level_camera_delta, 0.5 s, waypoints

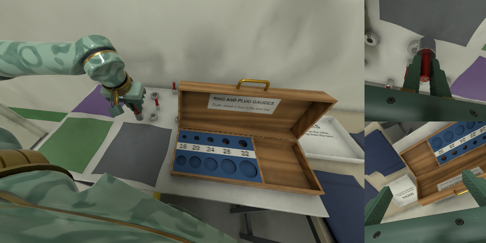R 268 -21 48, 4 99 12, -92 -1 39, 110. L -171 324 320, 2 97 26, -100 -1 9, 15. Base. Head 23 52. Camera 478, 0 78 62, 100 0 0

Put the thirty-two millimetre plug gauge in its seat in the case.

R500500500500500500500 L664501429500504499485 B500500500 E500501
